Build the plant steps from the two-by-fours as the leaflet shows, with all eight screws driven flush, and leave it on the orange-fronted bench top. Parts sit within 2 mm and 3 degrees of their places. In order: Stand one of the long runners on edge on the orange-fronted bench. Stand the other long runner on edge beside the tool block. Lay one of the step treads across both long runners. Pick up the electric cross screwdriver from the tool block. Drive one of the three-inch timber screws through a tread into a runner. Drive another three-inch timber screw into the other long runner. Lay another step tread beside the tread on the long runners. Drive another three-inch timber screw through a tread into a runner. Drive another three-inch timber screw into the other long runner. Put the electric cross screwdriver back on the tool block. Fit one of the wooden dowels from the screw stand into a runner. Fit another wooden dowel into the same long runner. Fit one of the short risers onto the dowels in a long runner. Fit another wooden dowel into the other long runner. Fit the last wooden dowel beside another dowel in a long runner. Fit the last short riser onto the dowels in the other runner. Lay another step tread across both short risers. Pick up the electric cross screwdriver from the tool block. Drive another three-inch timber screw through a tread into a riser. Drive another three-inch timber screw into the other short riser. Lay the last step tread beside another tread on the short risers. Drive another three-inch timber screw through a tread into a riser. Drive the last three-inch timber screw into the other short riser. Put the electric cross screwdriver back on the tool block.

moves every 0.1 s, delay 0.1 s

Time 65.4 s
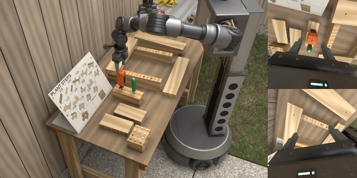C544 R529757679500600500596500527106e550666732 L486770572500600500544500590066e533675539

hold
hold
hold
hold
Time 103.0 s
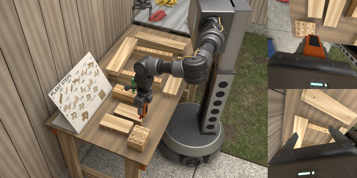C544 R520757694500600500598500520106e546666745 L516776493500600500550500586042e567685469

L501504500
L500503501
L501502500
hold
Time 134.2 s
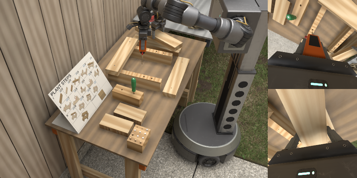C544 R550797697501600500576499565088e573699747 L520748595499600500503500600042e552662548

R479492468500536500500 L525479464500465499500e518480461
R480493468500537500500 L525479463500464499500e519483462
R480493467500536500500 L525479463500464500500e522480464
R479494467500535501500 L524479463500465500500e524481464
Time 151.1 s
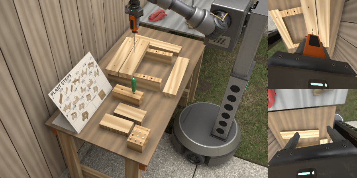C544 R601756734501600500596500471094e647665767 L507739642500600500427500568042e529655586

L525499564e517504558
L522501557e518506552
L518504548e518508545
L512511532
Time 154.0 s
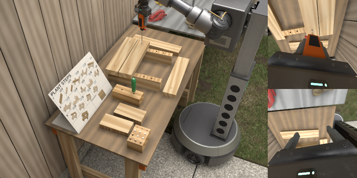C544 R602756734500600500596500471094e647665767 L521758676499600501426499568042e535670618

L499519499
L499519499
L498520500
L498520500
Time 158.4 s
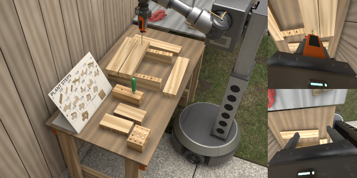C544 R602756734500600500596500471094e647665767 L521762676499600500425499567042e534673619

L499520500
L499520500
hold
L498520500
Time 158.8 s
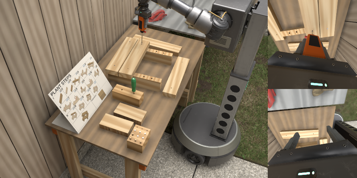C544 R602756734500600500596500471094e647665767 L521763676499600500425499566042e534674619

L498521500
hold
hold
hold
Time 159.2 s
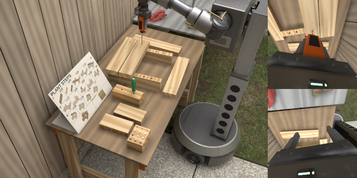C544 R602756734500600500596500471094e647665767 L521763676499600500425499566042e534674619

L499520501
L499520501
L499520501
L499520500
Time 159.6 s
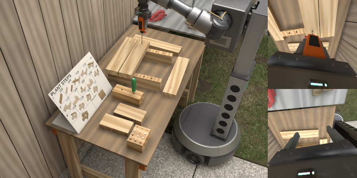C544 R602756734500600500596500471094e647665767 L521763676499600500425499566042e534674619

L498520500
L498521500
hold
hold
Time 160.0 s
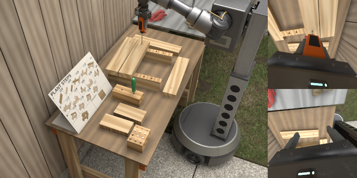C544 R602756734500600500596500471094e647665767 L521764676499600500425499566042e534674619

hold
hold
L499520500
L499520500
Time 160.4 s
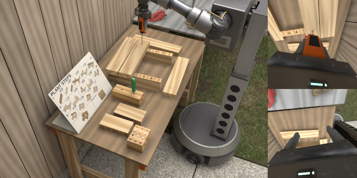C544 R602756734500600500596500471094e647665767 L521764676499600500425499566042e534675619

hold
L498520501
hold
hold
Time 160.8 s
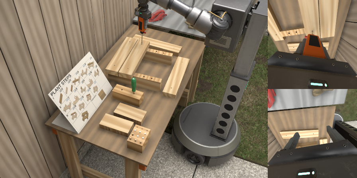C544 R602756734500600500596500471094e647665767 L521764676499600500425499566042e534675619

L499519500
hold
hold
hold
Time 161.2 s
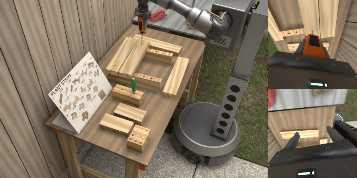C544 R602756734500600500596500471094e647665767 L521765676499600500425499566042e534675619

L499519501
L499520501
hold
hold
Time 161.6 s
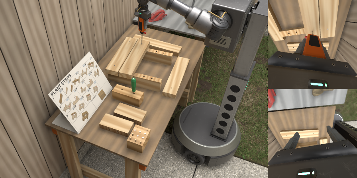C544 R602756734500600500596500471094e647665767 L521765676499600500425499566042e534675620

hold
L498520500
hold
hold
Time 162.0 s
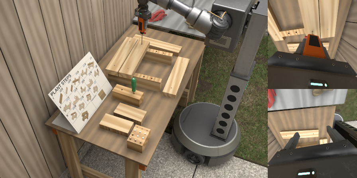C544 R602756734500600500596500471094e647665767 L521765676499600500425499566042e534675620

L499520500
hold
L499520500
L499521501
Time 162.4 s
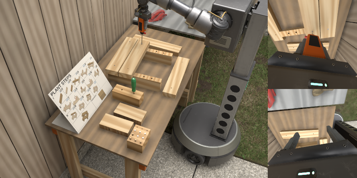C544 R602756734500600500596500471094e647665767 L521765676499600500425499566042e534676619

hold
hold
hold
L498521500
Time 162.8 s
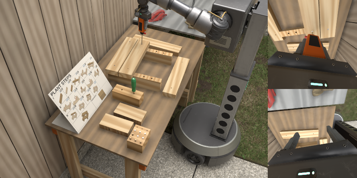C544 R603756734500600501596500471094e647665767 L521766676499600500425499566042e534676620

hold
hold
hold
L499521500
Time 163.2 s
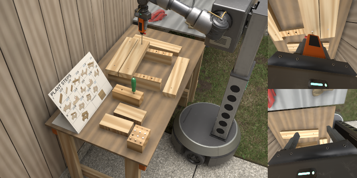C544 R603756734500600500596500471094e647665767 L521766676499600500425499566042e534676620

hold
hold
hold
L499521501
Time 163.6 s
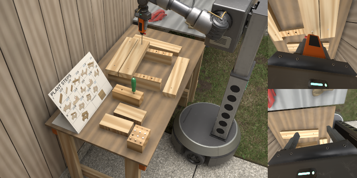C544 R603756734500600500596500471094e647665767 L521766676499600500425499566042e533676619

hold
hold
hold
L498521500
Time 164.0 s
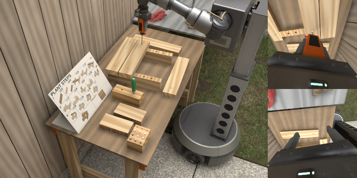C544 R602756734500600501596500471094e647665767 L521767676499600500424499565042e534677620

hold
hold
hold
L499521501
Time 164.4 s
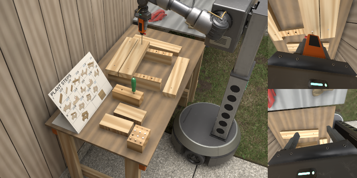C544 R603756734500600501596500471094e647665767 L521767676499600500424499565042e533677620

hold
hold
hold
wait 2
L499507500
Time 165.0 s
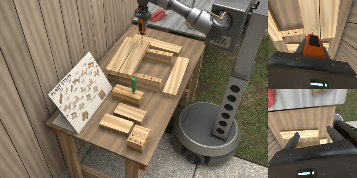C544 R603756734500600501596500471094e647665767 L521767676499600500424499565042e534677620

L499493500
L498482500
L499473500
L502477499
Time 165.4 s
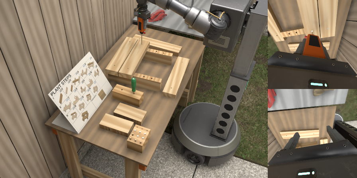C544 R601757734501600500596499471094e647665767 L520763676501600500427501568042e534675619

hold
hold
hold
hold
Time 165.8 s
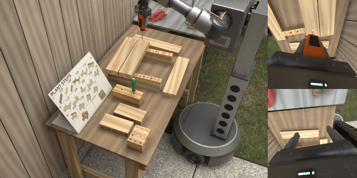C544 R602756734500600500596500471094e647665767 L521759676500600500427500568042e534671618

L500499500
B500500501
B500500510
B500500528
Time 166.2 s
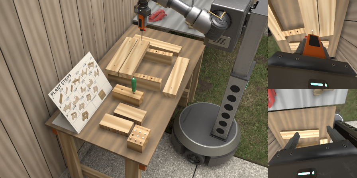C544 R601756734500600500596500471094e647665767 L520759676500600500427500568042e534671618

L498500498 B500500546
R497500497 B500500557
B500500559
B500500555
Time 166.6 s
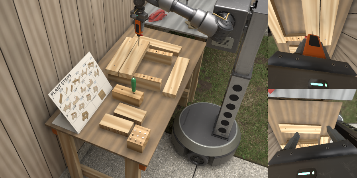C544 R586756725500600500599500484094e630665765 L513759656500600500418500557042e535671604

B500500541
B500500521
R502501503
R502501503 L502499504
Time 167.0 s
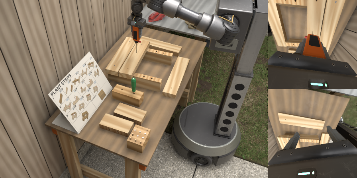C544 R575756716501600501600499495094e612665760 L510759641500600501413500549042e538671588

hold
hold
hold
L503500481
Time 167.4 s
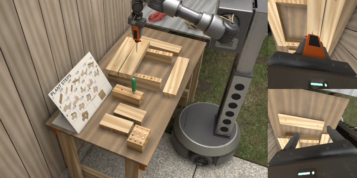C544 R576756717500600500600500494094e612665760 L511759642500600500413500549042e538671589

L507501462
L511502442
L513503430
L514504424e498495426
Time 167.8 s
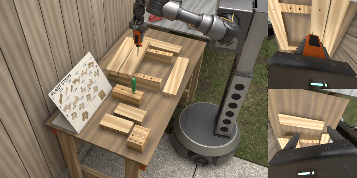C544 R576757718500600500600500494094e612665760 L513760627500600500413500549042e535670576

L514504423e504495426
L514503424
L514503425
L513504425
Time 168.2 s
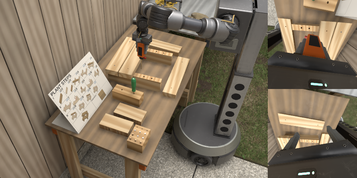C544 R576756717500600500600500494094e612665760 L518762597500600501413499549042e535669546

L511504423e524505430
L507504423e528506435
L502504422e532508438
L497504424e533512443
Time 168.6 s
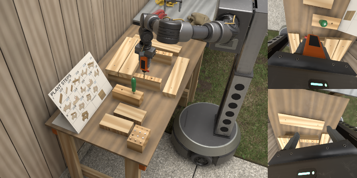C544 R576756717500600500600500494094e612665760 L521764567500600501413500549042e544672519

L492504424e533514450
L487503424e531514458
L484504424e528513466
L483503424e525512472
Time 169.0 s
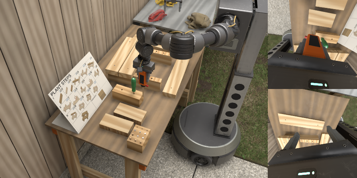C544 R576756717500600500600500494094e612665760 L518766538500600501413500549042e556677498

L483504424e521511478
L483503426e516509484
L484504429e509507491
L485504436
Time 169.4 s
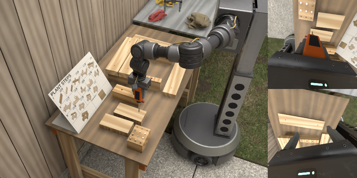C544 R576756717500600500600500494094e612665760 L511768510501600501413500549042e565681489

L487507445e500510498
L490512462e495513501
L494516477e495510502
L496511490e496506502
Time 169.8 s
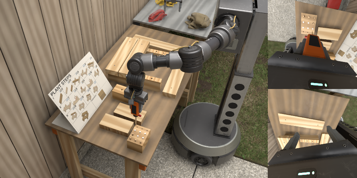C544 R576756717500600500600500494094e612665760 L507772490501600501413500549042e565685488

Le498502501
hold
L500498501
hold
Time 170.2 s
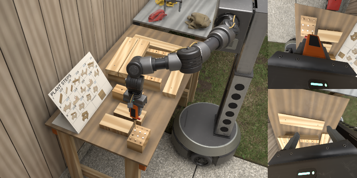C544 R576756717500600500600500494094e612665760 L506775489500600500413500549042e564687488

hold
hold
L499499501
hold
hold
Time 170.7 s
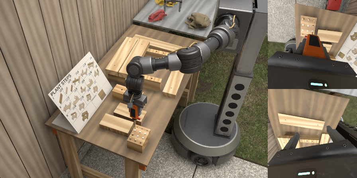C544 R576756717500600500600500494094e612665760 L506775489500600500413500549042e564687488

hold
L501503501
L502506502
L502507501
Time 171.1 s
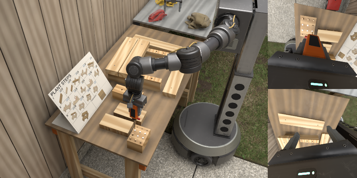C544 R576756717500600500600500494094e612665760 L506776489500600500413500549042e564687488

L501505501e500507499
L500503500
L501502500
L500502500
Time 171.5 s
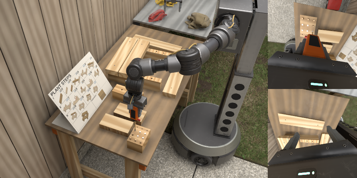C544 R576756717500600500600500494094e612665760 L506778489500600500413500549042e564689488

hold
hold
hold
hold
